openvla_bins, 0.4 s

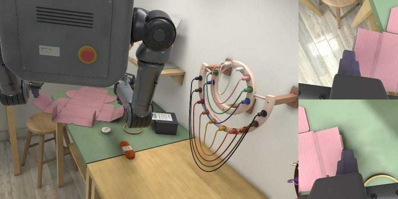R -131 48 1427, -10 70 71, 99 14 -1, 0. L -634 -26 1428, -11 70 71, 99 15 0, 0. Base. Camera 722, 13 -90 -42

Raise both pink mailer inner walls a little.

105 108 121 128 128 128 1 156 116 121 128 128 128 0 128 128 128
